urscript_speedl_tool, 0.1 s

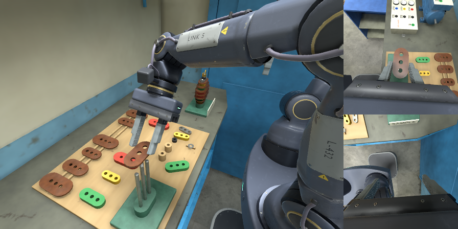R 394 246 723, 0 100 0, 42 0 91, 110. L -61 294 306, -29 81 -51, -87 -1 49, 41. Base. Camera 534, 1 56 83, 100 -2 0

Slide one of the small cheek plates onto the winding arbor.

speedl(in_tool([0.000, 0.000, 0.000, 0.00, 0.00, 0.00]), a=5) # right
rq_move(0) # right
speedl(in_tool([-0.004, -0.008, 0.005, 0.01, -0.01, -0.09]), a=5) # left
rq_move(183) # left
set_base([0.000, 0.000, 0.00])
